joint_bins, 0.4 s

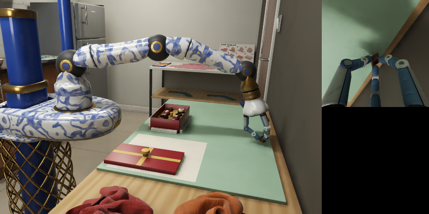R joints -13 72 -9 38 5 51 11, 785 114 49, 34 -1 -94, 94 -2 34, 19, tips 0 -18 146, 15 9 146, -16 9 146. Torso joints 506. Base. Camera 673 -863 424, -27 92 -29, 96 29 2

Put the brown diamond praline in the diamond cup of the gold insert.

106 70 124 237 125 78 138 9 128 128 128 128 128 128 128 128 128 128 128 128 128
